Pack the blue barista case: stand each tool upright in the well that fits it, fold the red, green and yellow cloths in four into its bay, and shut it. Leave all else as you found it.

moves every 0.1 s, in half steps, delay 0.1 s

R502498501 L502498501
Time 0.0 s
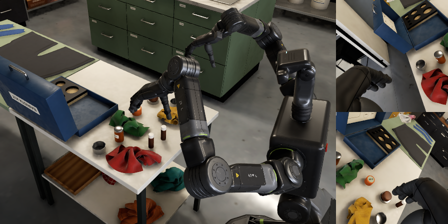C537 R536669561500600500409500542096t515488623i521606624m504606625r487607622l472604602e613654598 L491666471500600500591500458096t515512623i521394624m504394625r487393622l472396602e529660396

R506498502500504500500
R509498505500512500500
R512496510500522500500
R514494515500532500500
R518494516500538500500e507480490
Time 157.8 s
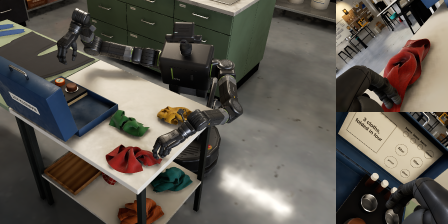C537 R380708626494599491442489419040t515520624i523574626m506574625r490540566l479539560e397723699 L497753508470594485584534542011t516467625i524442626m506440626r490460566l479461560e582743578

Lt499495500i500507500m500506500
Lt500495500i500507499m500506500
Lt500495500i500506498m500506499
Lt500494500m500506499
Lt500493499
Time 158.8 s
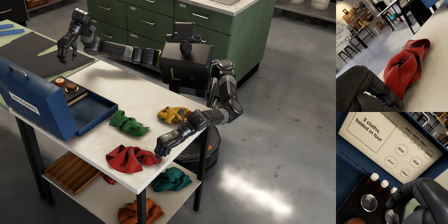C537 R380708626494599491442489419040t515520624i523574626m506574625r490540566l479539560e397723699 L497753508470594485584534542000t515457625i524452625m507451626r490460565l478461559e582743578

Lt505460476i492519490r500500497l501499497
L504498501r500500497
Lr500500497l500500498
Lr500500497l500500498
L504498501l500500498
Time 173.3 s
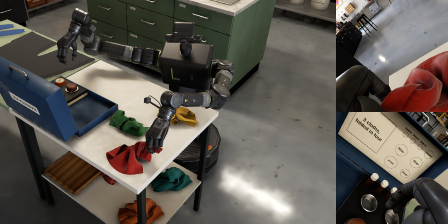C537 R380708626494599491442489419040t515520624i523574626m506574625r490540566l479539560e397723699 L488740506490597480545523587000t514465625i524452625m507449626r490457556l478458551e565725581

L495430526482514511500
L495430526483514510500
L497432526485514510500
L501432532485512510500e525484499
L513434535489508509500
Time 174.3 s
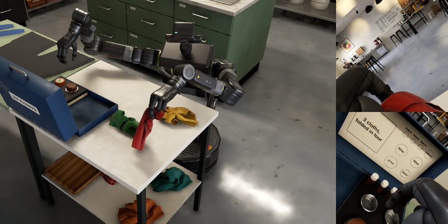C537 R380708626494599491442489419040t515520624i523574626m506574625r490540566l479539560e397723699 L489706521469587461553550568000t514465625i524451625m507449627r490457556l478458551e581718579

L521432542491506508500e522478504
L520438537494504507500e519478506
L516452530494504505500e511480505
L511468520
hold
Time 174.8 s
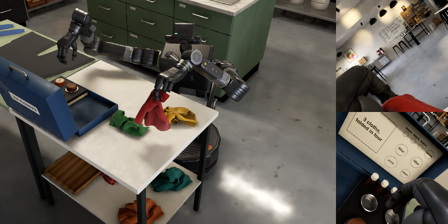C537 R380708626494599491442489419040t515520624i523574626m506574625r490540566l479539560e397723698 L494691530463582457553557563000t514465625i524451625m507449627r490457556l478458551e586713581

hold
L502500499
hold
hold
hold
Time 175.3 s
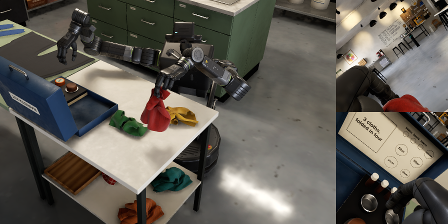C537 R380708626494599491442489419040t515520624i523574626m506574625r490540566l479539560e397723699 L494689531463582457554557562000t514465625i524451625m507449627r490457556l478458551e586712581

hold
L504496501
hold
L503496503
hold
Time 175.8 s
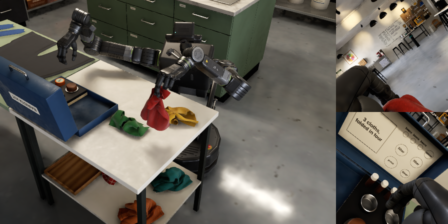C537 R380708626494599491442489419040t515520624i523574626m506574625r490540566l479539560e397723699 L494689531463582456554557562000t514465625i524451625m507449627r490457556l478458551e586712581

hold
hold
hold
hold
hold
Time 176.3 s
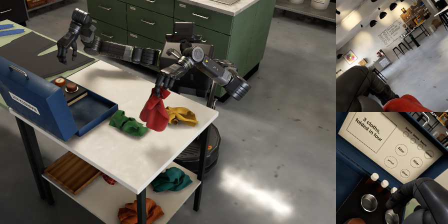C537 R380708626494599491442489419040t515520624i523574626m506574625r490540566l479539560e397723699 L494689531463582456554557562000t514465625i524451625m507449627r490457556l478458551e586712581

hold
hold
hold
hold
hold
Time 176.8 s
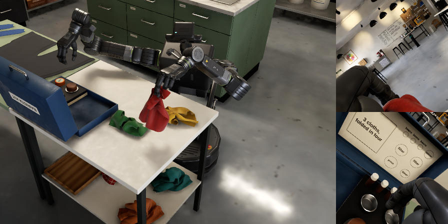C537 R380708626494599491442489419040t515520624i523574626m506574625r490540566l479539560e397723699 L494689531463582456554557562000t514465625i524451625m507449627r490457556l478458551e587712581

hold
hold
hold
hold
hold
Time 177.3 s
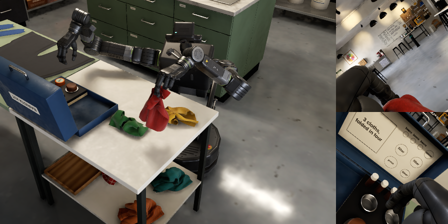C537 R380708626494599491442489419040t515520624i523574626m506574625r490540566l479539560e397723699 L494689531463582456554557562000t514465625i524451625m507449627r490457556l478458551e586712581

hold
hold
hold
hold
R503490503 L503490503498500501500
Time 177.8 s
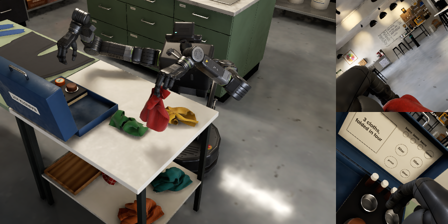C537 R380708626494599491442489419040t515520624i523574626m506574625r490540566l479539560e397723699 L494689531463582456554557562000t514465625i524451625m507449627r490457556l478458551e586712581

R505476506e500490494 L504474507e487498502
R504460507498500501500e502474494 L505456510498500501500e477488508
R504446509e502462494 L505442512e473476515
R504440507e504454495 L504440507e474466519
R503448503e504452499 L503448503e479466521
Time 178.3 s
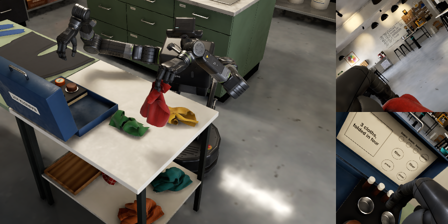C537 R380701627493599490442488419040t515520624i523574626m506574625r490540566l479539560e397718698 L495681533462581455553559561000t514465625i524451625m507449627r490457556l478458551e583709583

R502454501500500500500e505454504 L502458499e486466521
R502456499e505454506 L502458499498500501500e488464521
R502452499e505452504 L502454501e488458521
R502452501e505452504 L502454501500500500500e485456523
R502452499e506452500 L502454501e483456522
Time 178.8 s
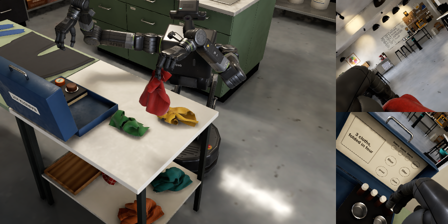C537 R381688627493599490442488419040t515520624i523574626m506574625r490540566l479539560e398706698 L495668533462581455553559561000t514465625i524451625m507449627r490457556l478458551e580698588

R502458499e506456502 L502460499e484462520
R503460497e505460497 L503464497e486464521
R501460496502500501500e506460495 L501464496e483462522
R501464496e507462498 L501466496502500501500e483464522
R503476497e504474499 L501482496e482478518
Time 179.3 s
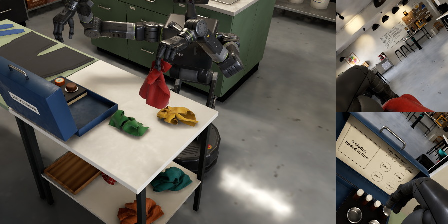C537 R380677627493599490442488419040t515520624i523574626m506574625r490540566l479539560e400694698 L495658532462581455553559561000t514465625i524451625m507449627r490457556l478458551e576688594

R501492496e502494492 L501498496e483498508
L501504496
hold
R503492503500500500500
hold
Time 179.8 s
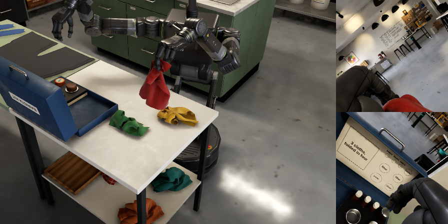C537 R380676625494599491442489419040t515520624i523574626m506574625r490540566l479539560e401692697 L494657531462582456553558562000t514465625i524451625m507449627r490457556l478458551e574686596

hold
hold
hold
B497498494
L503496503500500500500 B490495480
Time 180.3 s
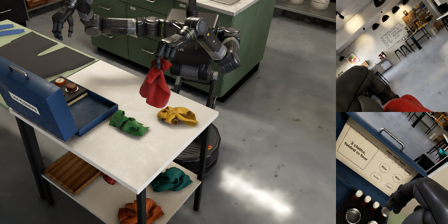C537 R380675626494599491442489419040t515520624i523574626m506574625r490540566l479539560e400691697 L494656531462581456553558562000t514465625i524451625m507449627r490457556l478458551e574686596

B481490462
B473487447
R500494513 B468484437
B465483432
B466483433
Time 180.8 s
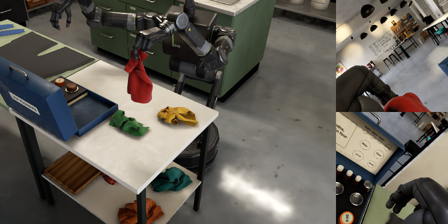C537 R369675661492599492431489428040t515520624i523574626m506574625r490540566l479539560e399691729 L468656551456582462562558553000t514465625i524451625m507449627r490457556l478458551e556686603

B469485438
B476488450
L506500493 B483492465
B492496483
hold
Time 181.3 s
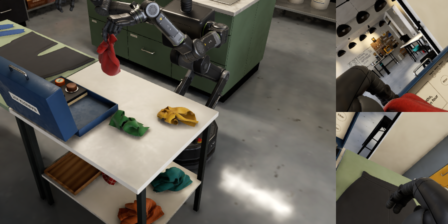C537 R361675713491599493418489444040t515520624i523574626m506574625r490540566l479539560e404691772 L437656585450582471571558540000t514465625i524451625m507449626r490457556l478458551e533686618

hold
hold
hold
hold
hold
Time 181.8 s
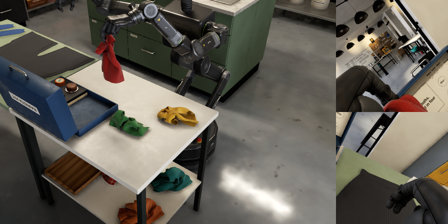C537 R361675713491599494418489444040t515520624i523574626m506574625r490540566l479539560e405691773 L436657584450582472571558540000t514465625i524451625m507449626r490457556l478458551e532686618

hold
hold
hold
hold
hold
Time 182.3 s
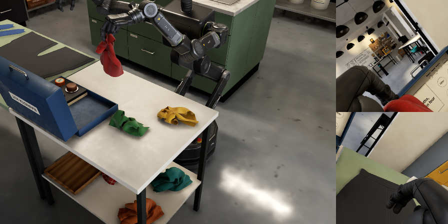C537 R361675713491599494418489444040t515520624i523574626m506574625r490540566l479539560e405691773 L436656585450582472571558540000t514465625i524451625m507449626r490457556l478458551e532686618

hold
hold
hold
hold
hold
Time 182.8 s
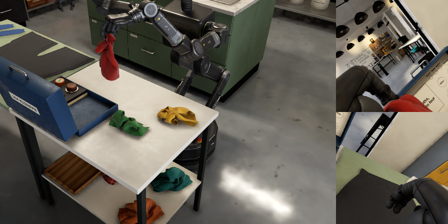C537 R361675713491599494418489444040t515520624i523574626m506574625r490540566l479539560e405691773 L436656585450582472571558540000t514465625i524451625m507449626r490457556l478458551e532686618

hold
hold
hold
hold
hold
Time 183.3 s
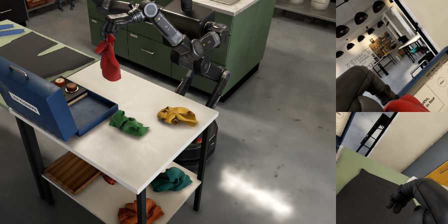C537 R361675713491599494418489444040t515520624i523574626m506574625r490540566l479539560e405691773 L436656585450582472571558540000t514465625i524451625m507449626r490457556l478458551e532686618

hold
hold
hold
hold
hold
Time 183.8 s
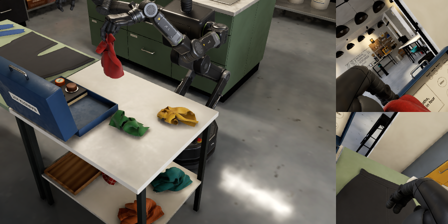C537 R361675713491599494418489444040t515520624i523574626m506574625r490540566l479539560e405691773 L436656585450582472571558540000t514465625i524451625m507449626r490457556l478458551e532686618

hold
hold
hold
hold
hold
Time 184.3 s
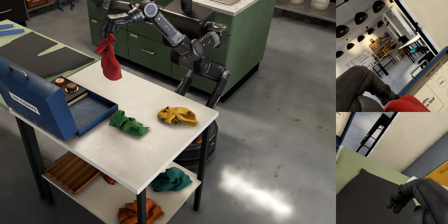C537 R361675713491599494418489444040t515520624i523574626m506574625r490540566l479539560e405691773 L436656585450582472571558540000t514465625i524451625m507449626r490457556l478458551e532686618

hold
hold
hold
hold
hold
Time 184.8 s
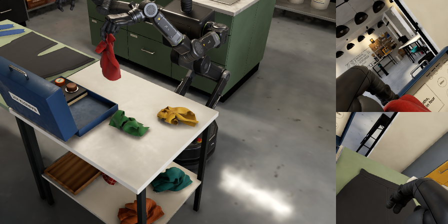C537 R361675713491599494418489444040t515520624i523574626m506574625r490540566l479539560e405691773 L436656585450582472571558540000t514465625i524451625m507449626r490457556l478458551e532686618

hold
hold
hold
hold
hold
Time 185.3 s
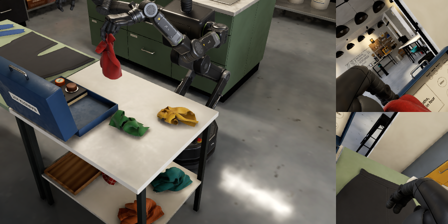C537 R361675713491599494418489444040t515520624i523574626m506574625r490540566l479539560e405691773 L436656585450582472571558540000t514465625i524451625m507449626r490457556l478458551e532686618

hold
hold
hold
hold
hold
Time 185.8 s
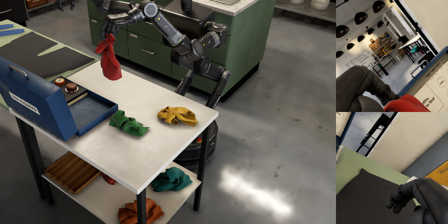C537 R361675713491599494418489444040t515520624i523574626m506574625r490540566l479539560e405691773 L436656585450582472571558540000t514465625i524451625m507449626r490457556l478458551e532686618

hold
hold
hold
hold
hold
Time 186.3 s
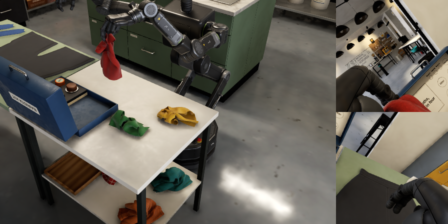C537 R361675713491599494418489444040t515520624i523574626m506574625r490540566l479539560e405691773 L436656585450582472571558540000t514465625i524451625m507449626r490457556l478458551e532686618

hold
hold
hold
hold
hold
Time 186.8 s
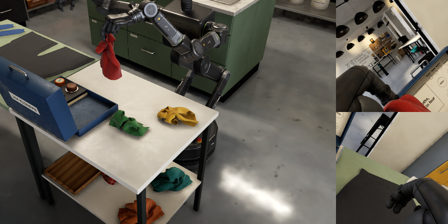C537 R361675713491599494418489444040t515520624i523574626m506574625r490540566l479539560e405691773 L436656585450582472571558540000t514465625i524451625m507449626r490457556l478458551e532686618

hold
R514502489495498496500t500497500i501503500m500503500 L509498505
R527508479490494491500 L517496507
R542514464484492483500 L526496512
R551518454479490477500 L531494515
R557522448478488477500 L533496516
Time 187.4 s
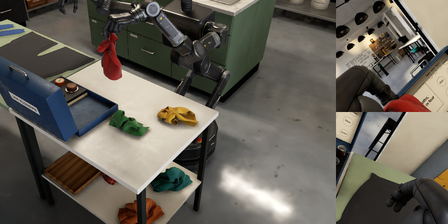C537 R367678708500599486419491442045t515517624i524577626m506577625r490540566l479539560e405693774 L439656587450582471571558540000t514465625i524451625m507449626r490457556l478458551e534687617

R559522446478488477500 L535494516
R559522448478488477500 L534496518
R557522448476488476500 L533494516
R557524448476488476500 L532496518
R557524448476488476500 L532494518
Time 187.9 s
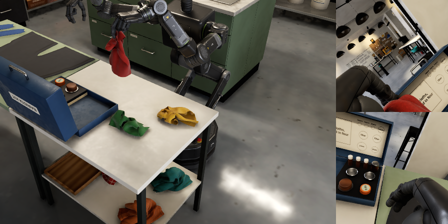C537 R382684693522592467425495434045t515517624i524577626m506577625r490540566l479539560e405699775 L446655591450581471571558540000t514465625i524451625m507449626r490457556l478458551e538690615

R557522448478488477500e505520512 L533494516
R557522448478488475500 L533494516
R557526448478490475500 L535496516
R557530446478492477500 L535496516
R559532448479492477500 L535496516
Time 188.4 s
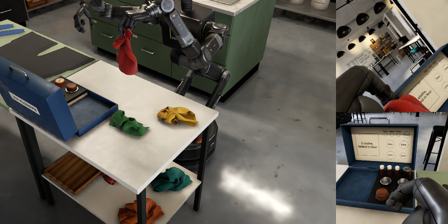C537 R397691679545577454431497428045t515517624i524577626m506577625r490540566l479539560e406704778 L454655595450581471571558540000t514465625i524451625m507449626r490457556l478458551e543692613

R559534448481492478500 L535496516
R561534449484494477500 L534496518
R559534448483494479500 L534496518
R561536447483494479500 L537496517
R561536447481492478500 L537498517
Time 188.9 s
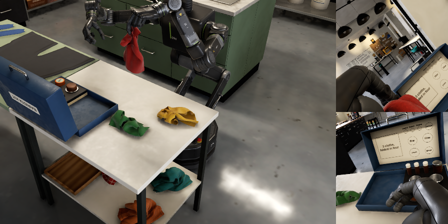C537 R413699665561558447435499424045t515517624i524577626m506577625r490540566l479539560e408713777 L462654600449581471571558540000t514465625i524451625m507449626r490457556l478458551e547693611

R561536447482492476500 L535498516
R559536448484494477500 L534496518
R561536447484494477500 L534496518
R559534448483494479500 L535496516
R550530458486496483500 L530496513
